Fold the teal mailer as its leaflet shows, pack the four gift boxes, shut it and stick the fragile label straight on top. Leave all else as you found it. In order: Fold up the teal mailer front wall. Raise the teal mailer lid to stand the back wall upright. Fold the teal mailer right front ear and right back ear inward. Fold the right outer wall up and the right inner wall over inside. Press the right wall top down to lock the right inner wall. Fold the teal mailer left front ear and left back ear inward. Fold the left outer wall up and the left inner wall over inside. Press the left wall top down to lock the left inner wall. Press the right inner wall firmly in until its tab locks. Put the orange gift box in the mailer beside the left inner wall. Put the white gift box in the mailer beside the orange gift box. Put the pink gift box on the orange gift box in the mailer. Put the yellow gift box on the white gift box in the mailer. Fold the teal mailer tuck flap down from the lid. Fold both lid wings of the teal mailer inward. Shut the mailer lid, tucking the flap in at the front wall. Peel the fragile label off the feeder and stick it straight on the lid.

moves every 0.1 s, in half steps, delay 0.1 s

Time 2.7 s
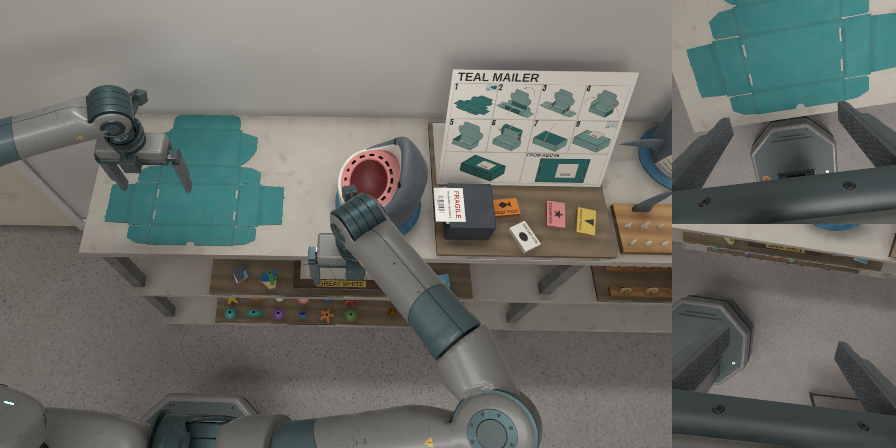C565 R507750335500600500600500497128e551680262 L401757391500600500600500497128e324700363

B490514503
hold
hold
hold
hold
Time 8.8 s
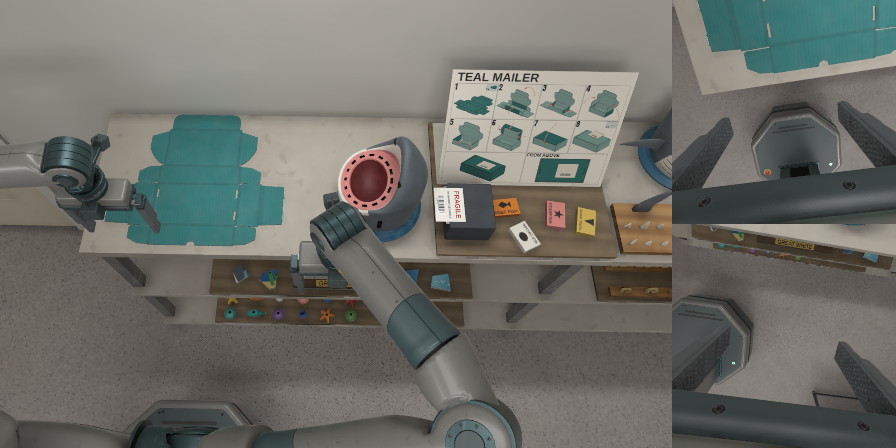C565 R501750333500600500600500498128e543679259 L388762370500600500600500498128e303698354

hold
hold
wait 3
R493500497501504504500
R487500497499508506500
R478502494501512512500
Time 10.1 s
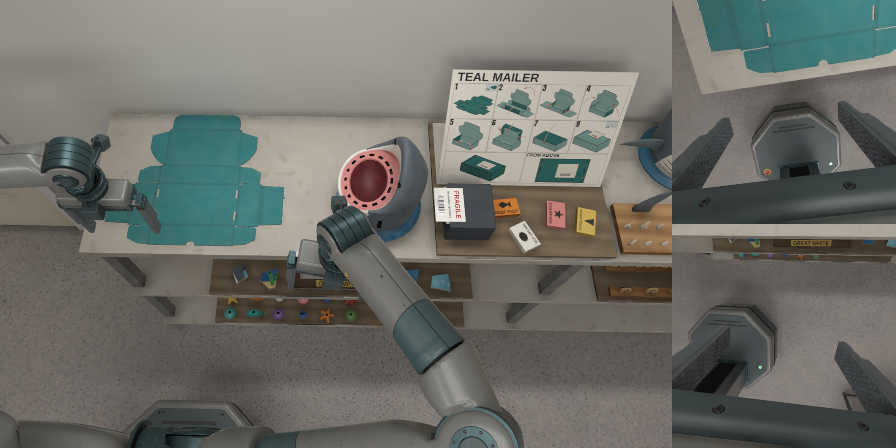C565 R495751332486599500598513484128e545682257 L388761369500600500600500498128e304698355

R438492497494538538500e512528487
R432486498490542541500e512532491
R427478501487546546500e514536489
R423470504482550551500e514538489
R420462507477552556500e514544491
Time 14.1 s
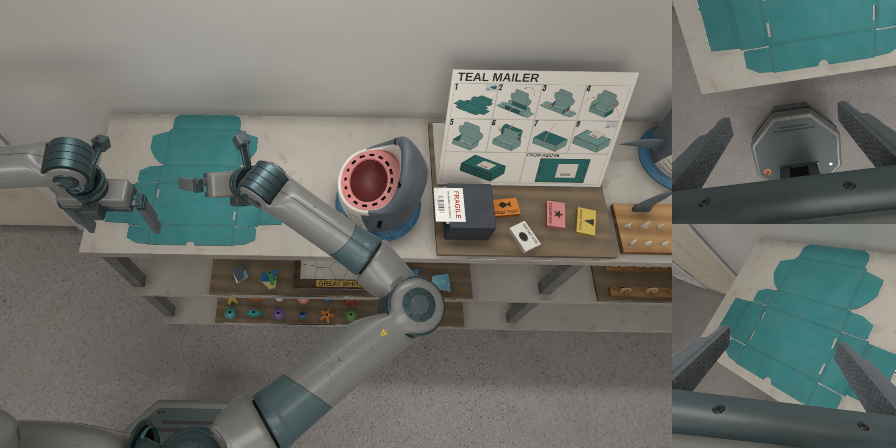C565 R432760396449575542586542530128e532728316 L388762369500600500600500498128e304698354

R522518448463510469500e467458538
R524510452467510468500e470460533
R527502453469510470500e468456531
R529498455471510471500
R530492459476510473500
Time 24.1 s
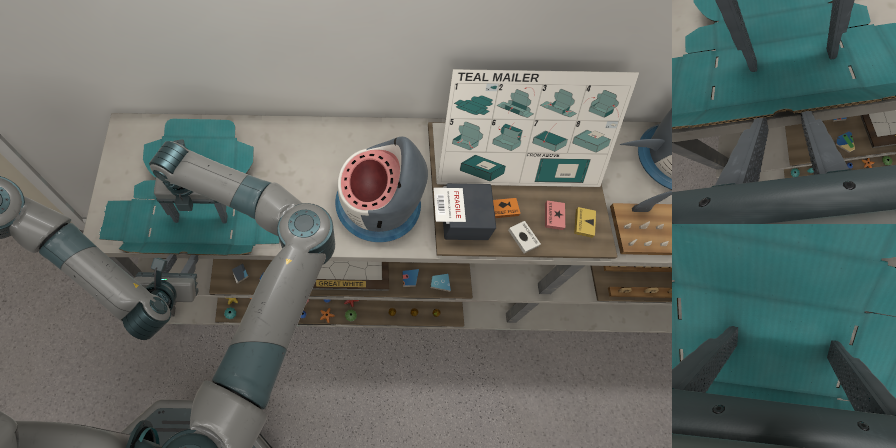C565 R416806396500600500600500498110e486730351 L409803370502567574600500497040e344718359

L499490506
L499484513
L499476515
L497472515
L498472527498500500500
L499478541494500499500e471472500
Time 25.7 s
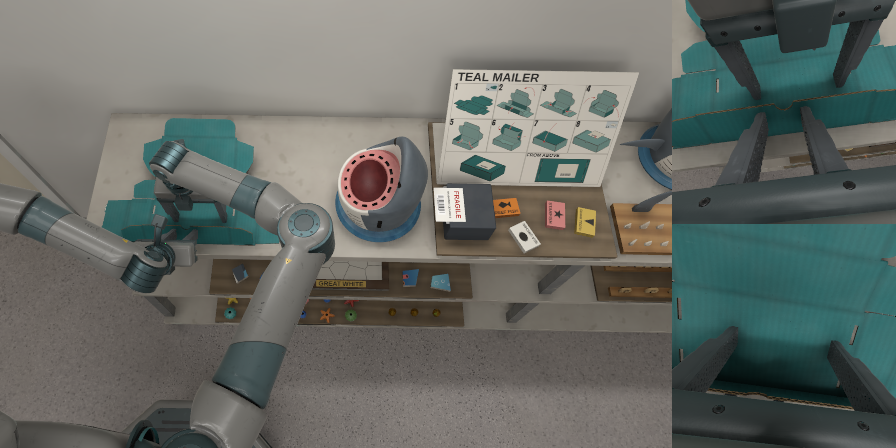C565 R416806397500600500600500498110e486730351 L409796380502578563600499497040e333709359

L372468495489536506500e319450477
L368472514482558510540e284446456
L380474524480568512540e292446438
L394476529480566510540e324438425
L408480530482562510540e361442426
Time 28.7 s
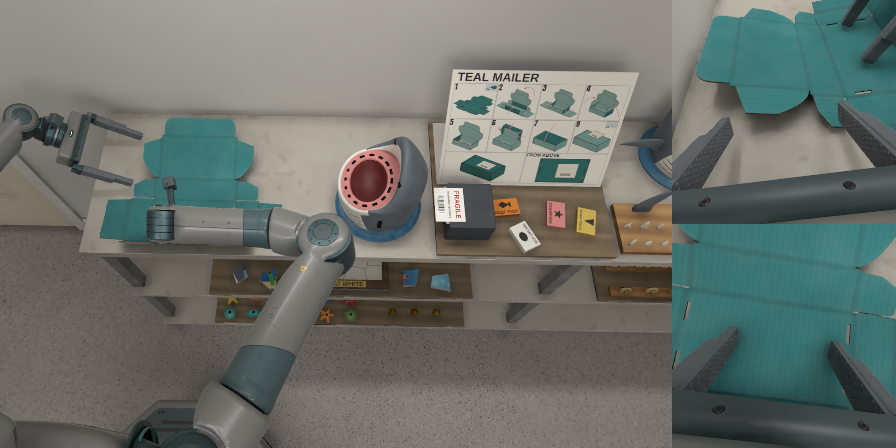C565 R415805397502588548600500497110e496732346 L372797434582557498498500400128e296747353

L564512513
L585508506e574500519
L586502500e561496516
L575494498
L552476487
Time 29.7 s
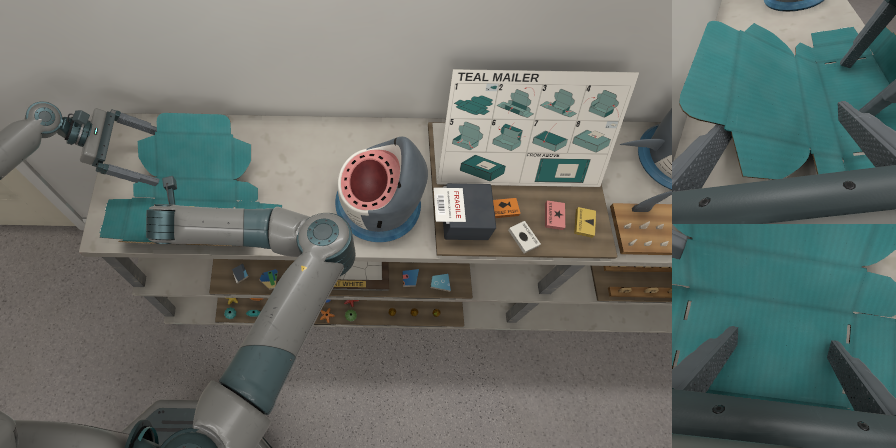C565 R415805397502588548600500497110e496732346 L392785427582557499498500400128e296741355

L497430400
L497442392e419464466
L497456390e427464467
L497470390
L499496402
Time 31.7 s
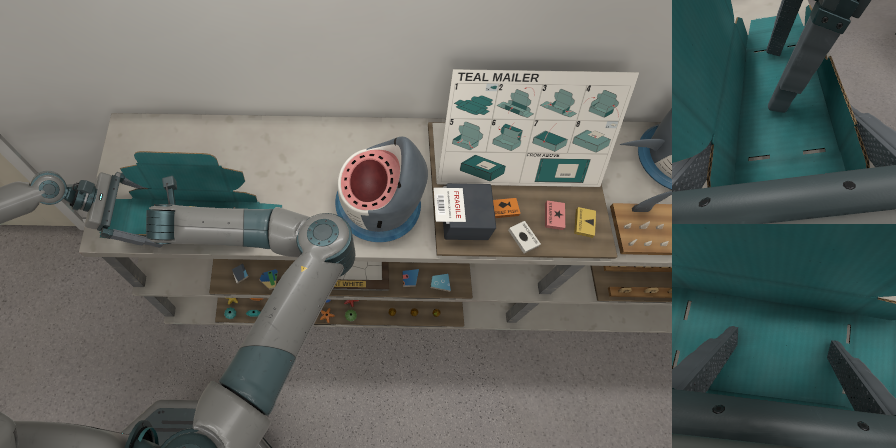C565 R415805397502588548600500497110e496732346 L395803395582557498498501400128e274748344

hold
L500500502500500500495
hold
L502500500500500500495
hold
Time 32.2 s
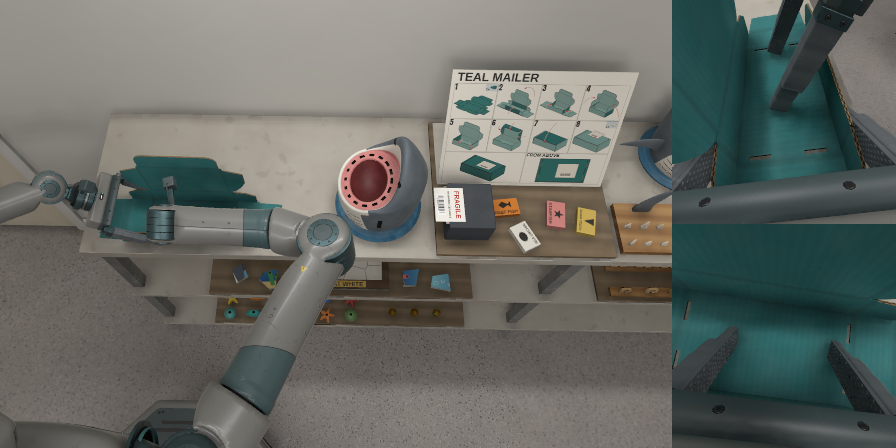C565 R415805397502588548600500497110e496732346 L395804395582557498498501400120e274748344

hold
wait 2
R500486502e497484503
R499454506e498466502
R499418513e499448504
R499394516e500436500
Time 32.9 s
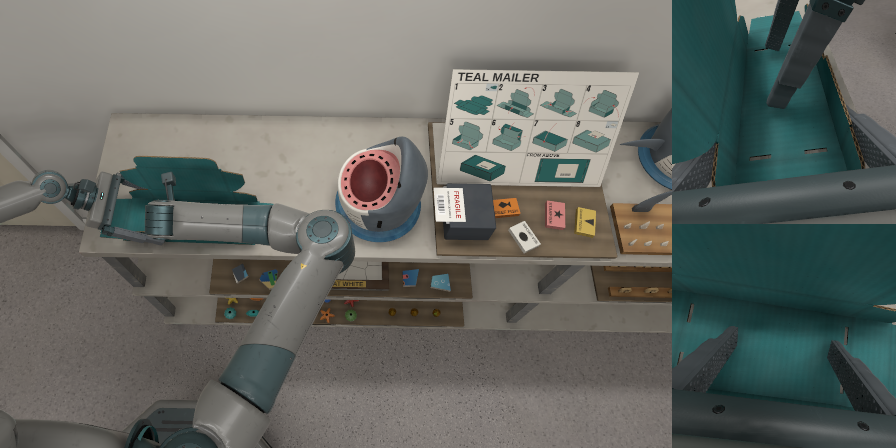C565 R415800398502588547600500497110e496729346 L395804396582557498498501400120e274748344

R499390535e495436503
R500392559e488438503
R503420589
R505460597500500500518
R505478552
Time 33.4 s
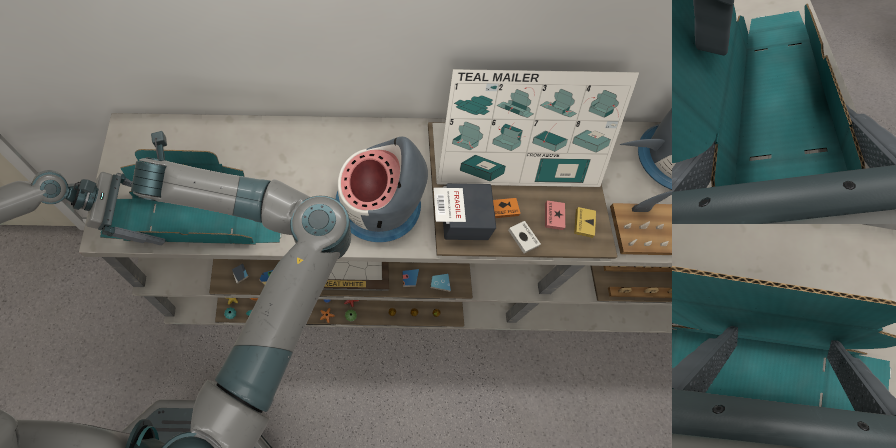C565 R415780410502589546600499497111e494716347 L395804396582557499498501400120e274748344

R505484487502496500500 L495500495
R505484438500478498500 L470494492
R503484418498456498500e559492469 L440486488
R501488412495440497500e566494463 L420486489
R501494410493434497500e565500461 L415488488
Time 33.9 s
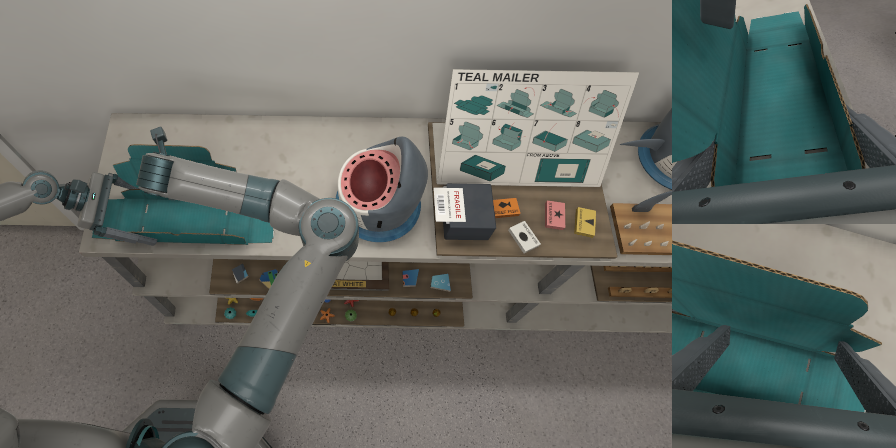C565 R416776405495589545599499514128e497714345 L389802395582557499498501400120e271748342

R505500409491430498500e563508460 L414496488
R507508410489430498500e559512461 L414500488
R516518415491430498500e557520459 L414506490
R523530426494432499500e556526457 L420512491
R529542455503438512500 L445512491
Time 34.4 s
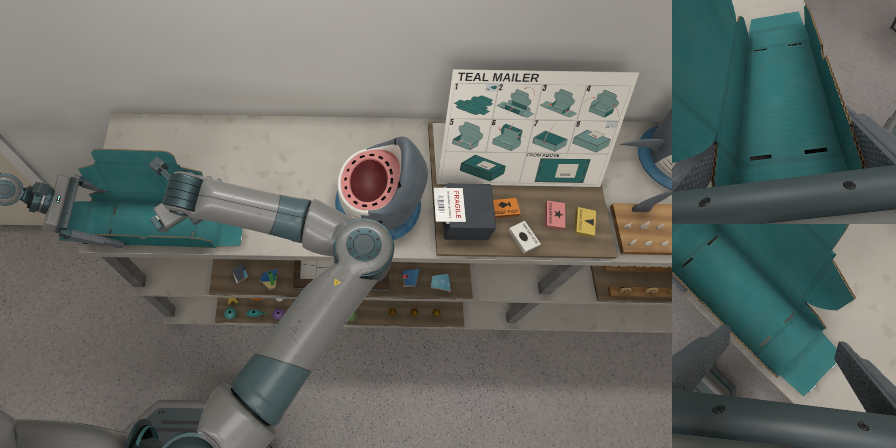C565 R418778386476592531578499562128e512715336 L369803393582557499498501400120e258747333

R534550485512444526500 L474504495
R536554507519448539500
R535552519524450544500
R529548522523456542500
R523546522523460540500
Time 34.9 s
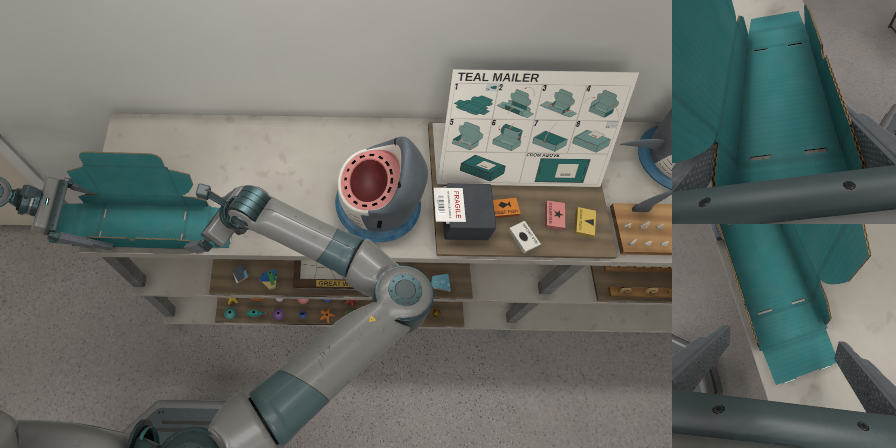C565 R425789384444580524544504590128e529730319 L364804392582557498498501400120e255748329

R514550519519466533500
R503560516516476525500
R496554509512486516500
R495534503506494507500
hold
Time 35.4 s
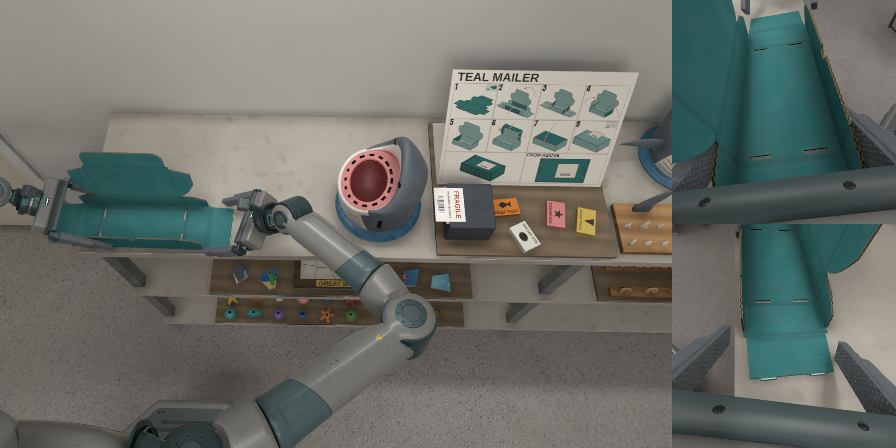C565 R427800388425564519525501597128e533746312 L364804392582557498498501400120e255748329

hold
hold
R475500499 L500500498498500500490
R457502501500498500500e478502529
R459502509e475500534
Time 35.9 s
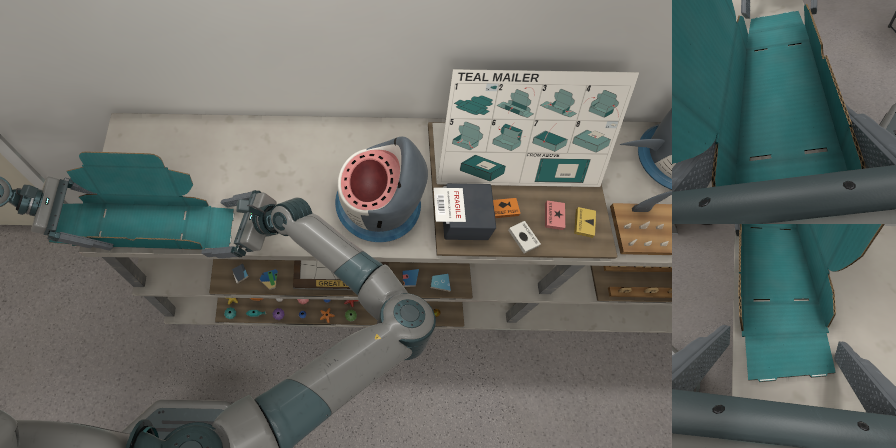C565 R425802388425563519524500597128e532747312 L364803392582557498498500400119e255748329

R478500519500498500500 L500502498500500500500
R491500524500492500500
R493498524500484500500
R485500516500472500500
R478500505500466500477
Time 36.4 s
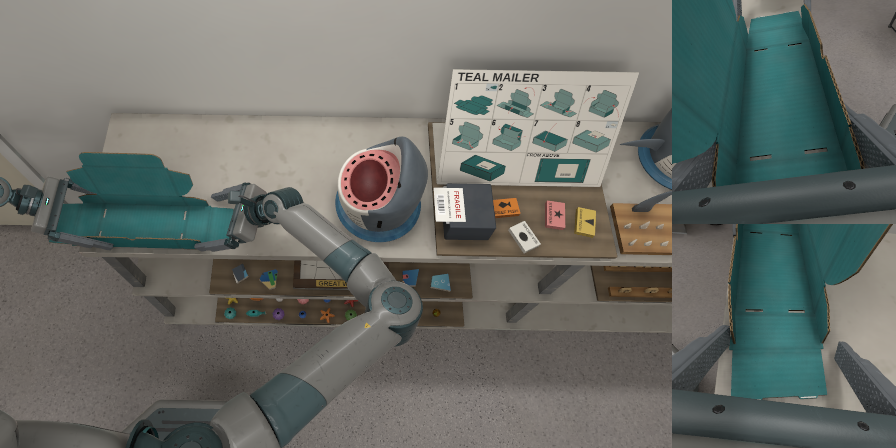C565 R420802393424563513517501598128e527748318 L364804392582557499498501400119e255748329

R482500492500474500500
R490498484502486500460
R492496483502496500474
R491498488500500500490
R478498492500500500490
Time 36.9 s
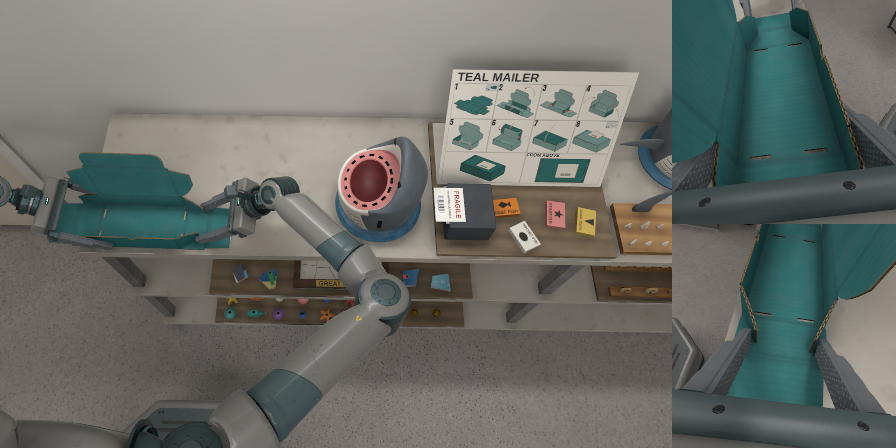C565 R417802391423563502503500600074e522751323 L364804392582557498497501400119e255749329

R469498497500500500460
R455498499
R449498501e473500526
R443498500e469498529
R443498500500500500527e467500530
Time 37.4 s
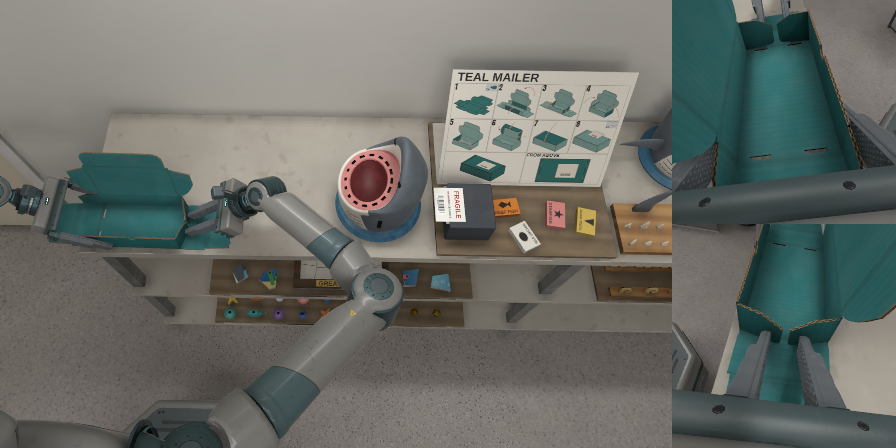C565 R409802391423563502503500600034e519751326 L364804392582557498497501400119e255749329

R449498499e471502525
R457498499500500500540e472504522
R469498498500500500531e481504514
R479500498e484504512
Re488504509
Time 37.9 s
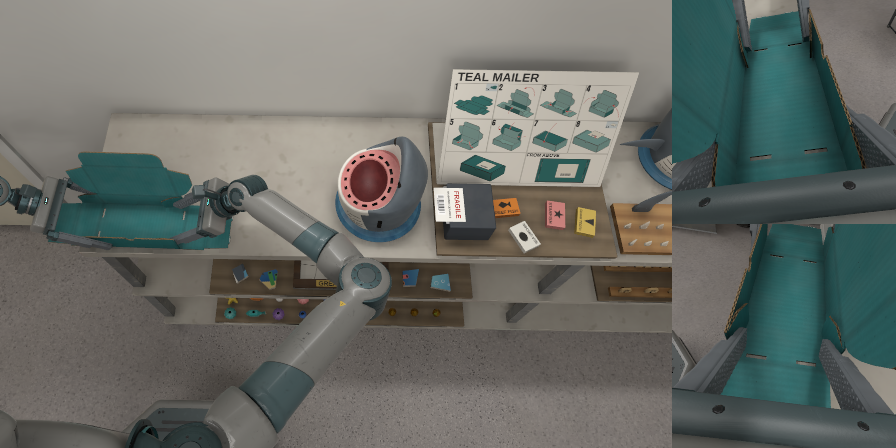C565 R400802391423564502503500600089e513751331 L363804392582557498497501400120e255748329

R489500498500500502500
R489500498
R491500498500500502490
R499500496500500502490
R518500496500500500490
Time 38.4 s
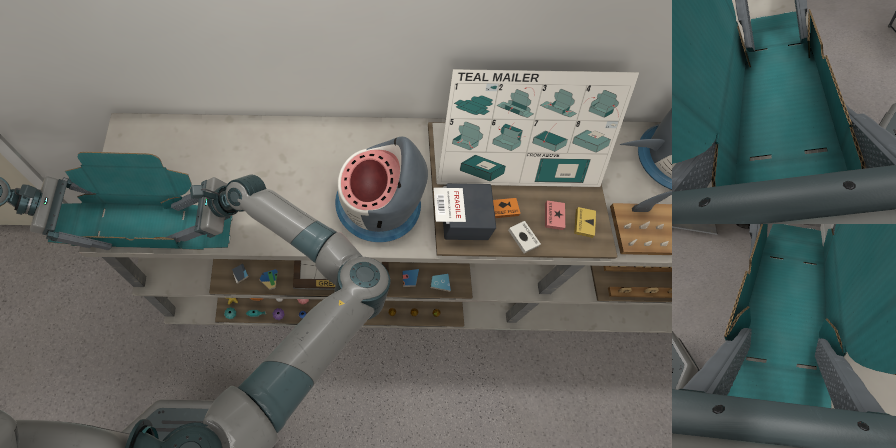C565 R399802391423563502502500600079e513751332 L363804392582557498498501400119e254748329

R544500497500500500490
R565496498498502500490
R573488499490512500460
R573480497478522501460e539476471
R569474497461538500463
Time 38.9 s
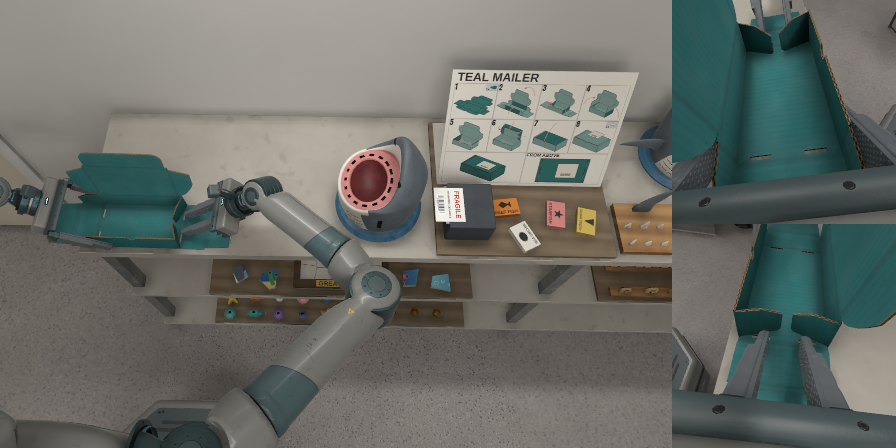C565 R410801391423563502506504600027e518751327 L364804392582557498498501400119e254748329

R567468498447552499500
R565464496436562499500
R562462495433564500500
R562462495433564500500
R562464495433564500500e526452478 L502498498
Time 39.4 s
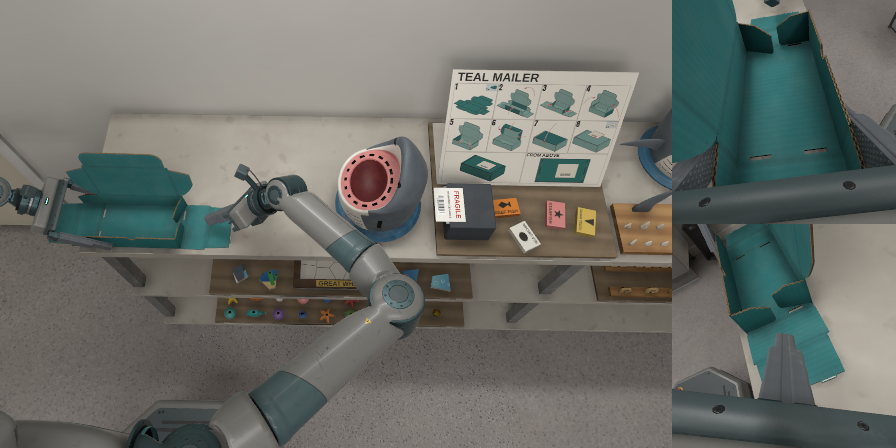C565 R424794390425565507545544578000e527742320 L364804392582557498498501400119e255748329

R564474494433566500500e526454476 L502484498
R565490490433566500500e524458477 L502466498
R561514487433564500500 L500450500e497474505
R550536487438558499500 L500444498e497470505
R530554489457540499500 L500444498
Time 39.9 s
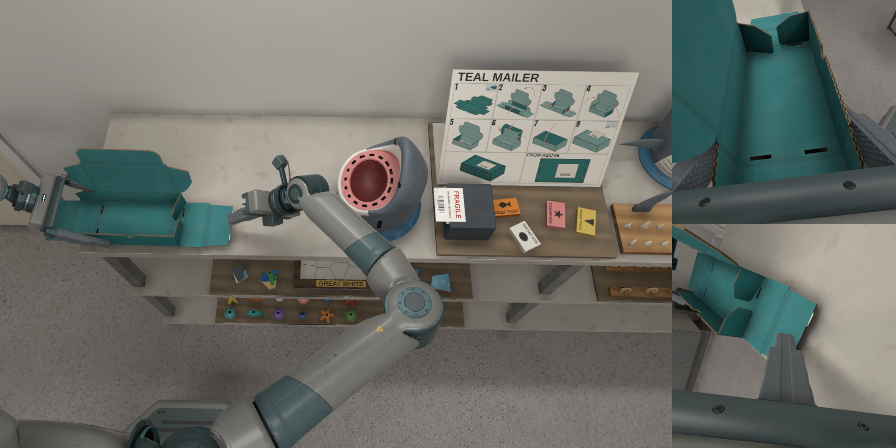C565 R439792389429569509570570517000e534732313 L364798392582557498498500400119e254746329

R515562493 L500450498
R503546497 L500464498
hold
hold
hold
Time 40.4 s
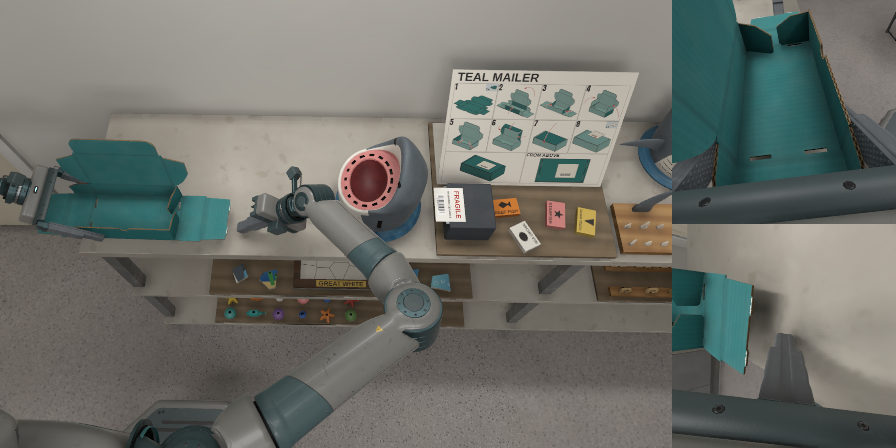C565 R441802388430571508571570498000e534734313 L364790392582557498498500400119e253741329

R499498496
hold
hold
L502498498
R502498498
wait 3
R473500500
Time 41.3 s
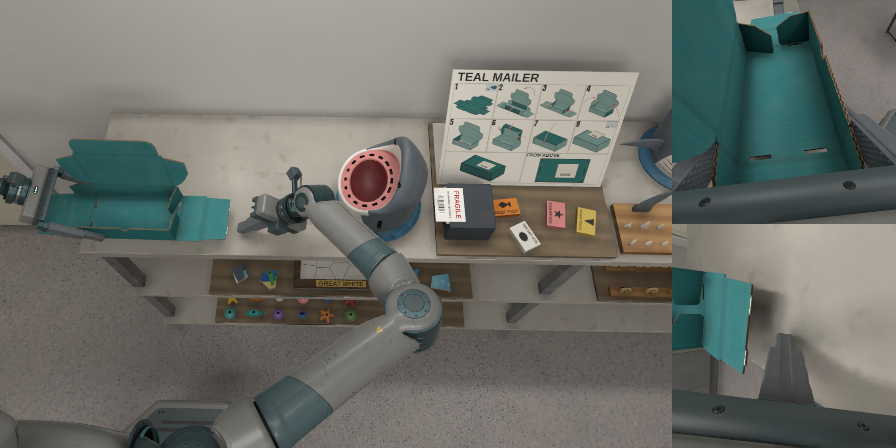C565 R442802388430571509571570498000e534734312 L364790392582557498498500400119e253741329

R447500499 L500500498
R432500498 L500516498
R438500499 L500534498
R459498499 L500544498
L502546498
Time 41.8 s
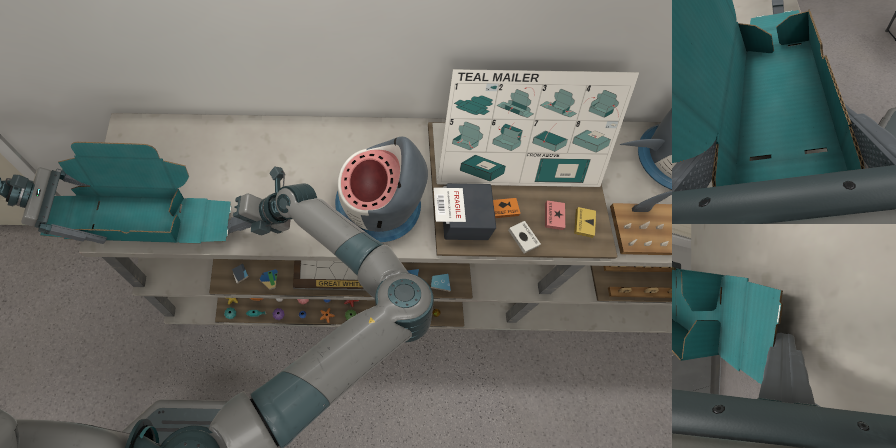C565 R431803388430571509571570498000e531734317 L364794392582558498497500400119e253743329

L507548496e514524507
R493496497 L508546498e513526505
R493486504 L504532499
R490474508
R486462511
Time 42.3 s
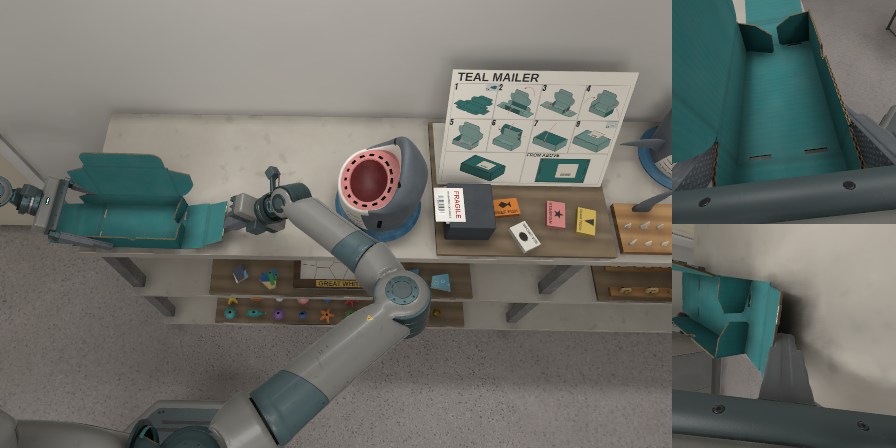C565 R429802388430571508571570498000e530734318 L364803392583556498497500400119e255748329

R484456512500500500510 L497502497
R484454512
R480456512500500500514
R473460510
R464466504500500502512
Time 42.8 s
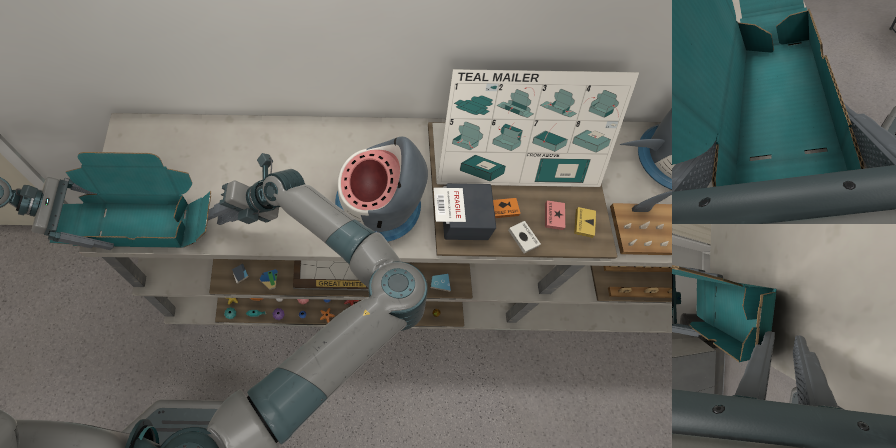C565 R426793391430571508571570498024e528731321 L364803392583556499498501400119e254748329

R455474499e479482525 Le505500505
R449480499e472484531
R443486500
R439492501
R441496500501500496500
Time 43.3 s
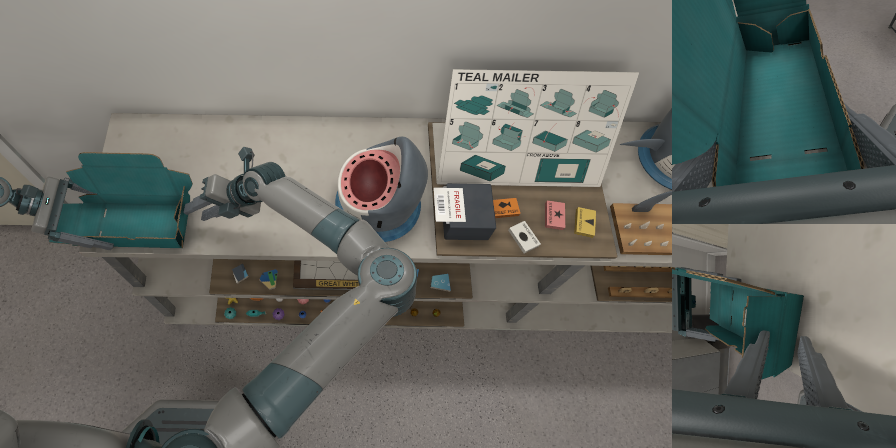C565 R415788392430571508571571498036e523727326 L364803392582557499498501400119e255748329

R445504500500500490500
R453512498500500482500
R459518499498500474500
R469520498499500465500
R479520498499500459500e423434549
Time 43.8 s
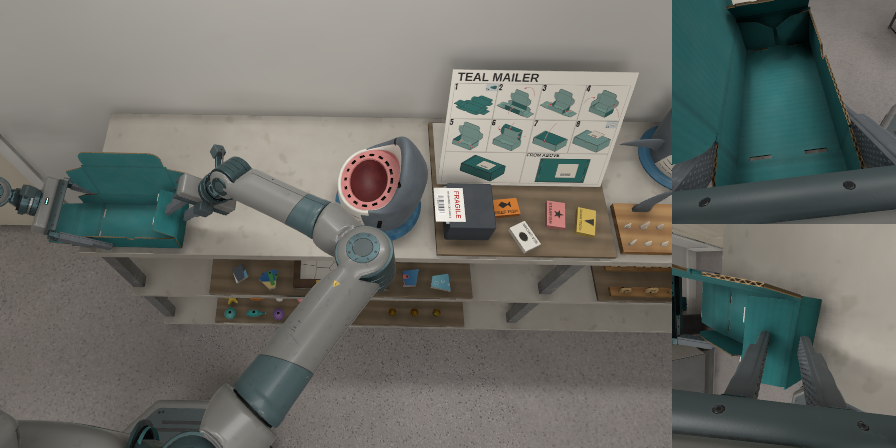C565 R404790392439579508579561498036e513722335 L364804392582557498498501400119e254748329

R487522499500500453500
R493526497500500451503
R493532497499500449500
R495536497499500449500
R498536498499500449500
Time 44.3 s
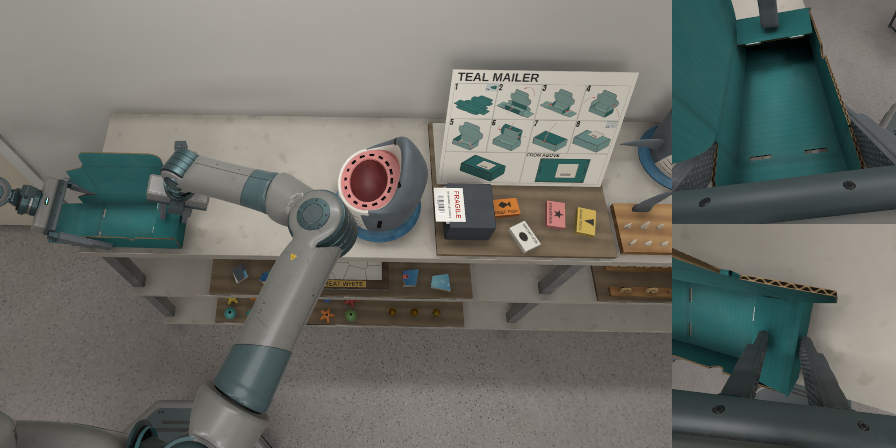C565 R402795392471595507595530498039e495707345 L364804392582557498498501400119e255748329

R500540498498500453500e387478537
R506536499500500463497e411486525
R510532498501500475490e442498517
R514522497e473502508
R512514497499500496490e493508504
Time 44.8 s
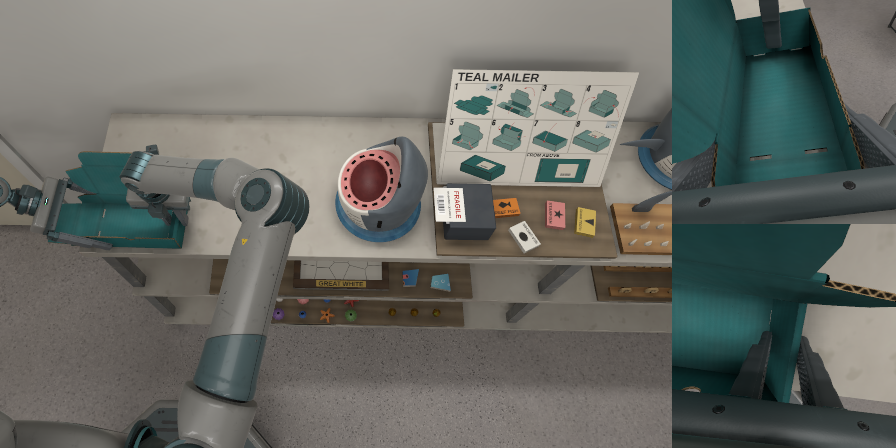C565 R403801392500600507600500497030e474701352 L364804392582557498498501400119e255748329

R514504499
R512498497498500500490
R512492497500500500479
R505486497
R502482498
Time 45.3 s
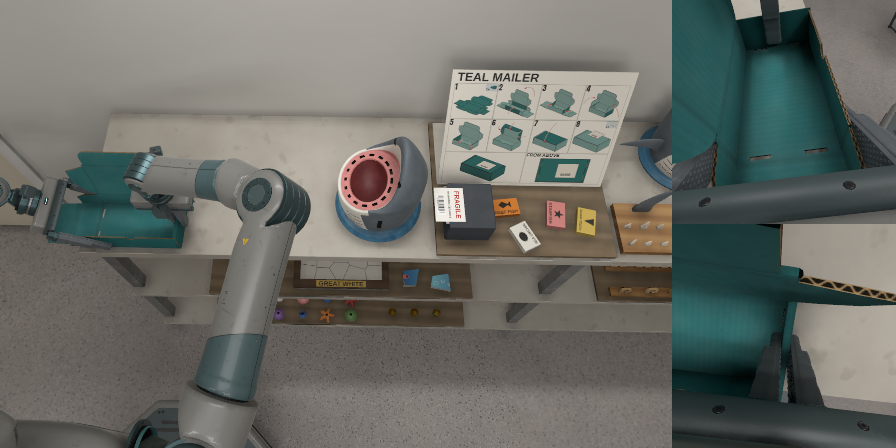C565 R405802392501600507600499497008e474701352 L364803392582557498498501400119e254748329

R500478498
hold
hold
hold
hold
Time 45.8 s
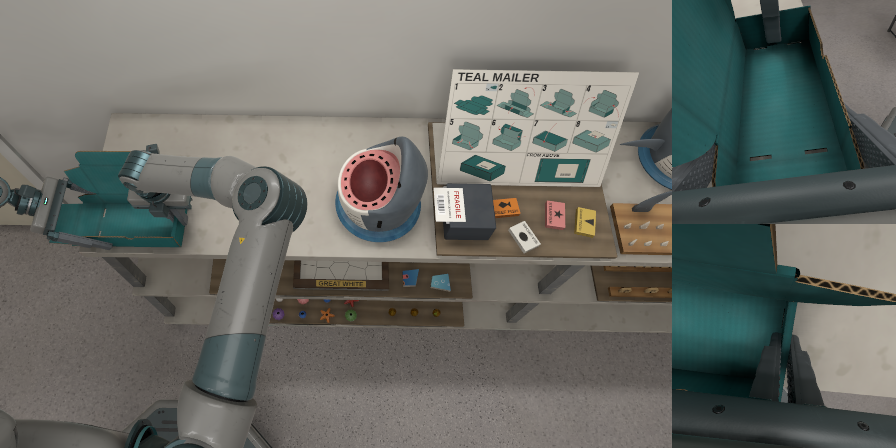C565 R405800392504600507600496497008e473699352 L364803392583555498498501400119e254749329

L502498498500500500500
hold
hold
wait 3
L502498498
hold
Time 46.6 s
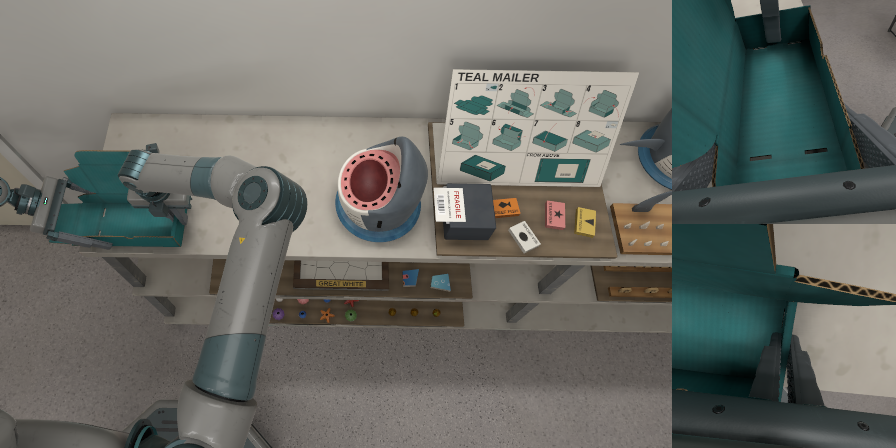C565 R405800392504600507600496497008e473699352 L364803392583555498498501400119e254748329

hold
hold
L502500498500500500510
hold
hold
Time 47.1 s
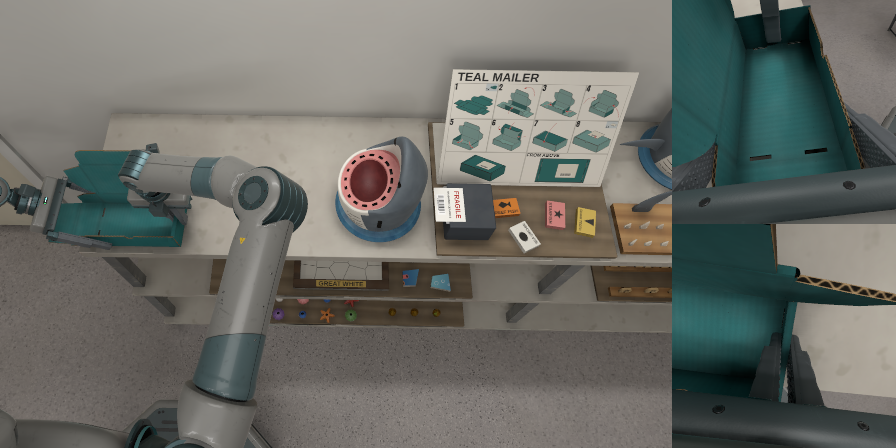C565 R405799392503600507600498497008e473699352 L364803392583556498498501400128e254748329

hold
hold
R500502498 L477500497499500504500
R500506498 L446502497500500508500
R502506498 L412500499500500510500
